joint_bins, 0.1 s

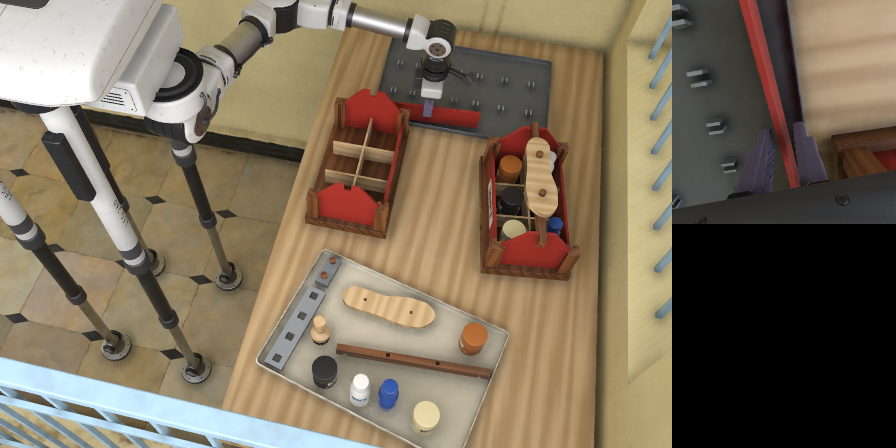R joints -79 88 96 81 91 84 -6, 701 369 55, 0 0 -100, 6 -100 0, 20. Torso joints 609. Base. Camera 725 -746 1279, -12 51 -85, 97 23 0

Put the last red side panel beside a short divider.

128 128 128 128 128 128 128 46 128 128 128 128
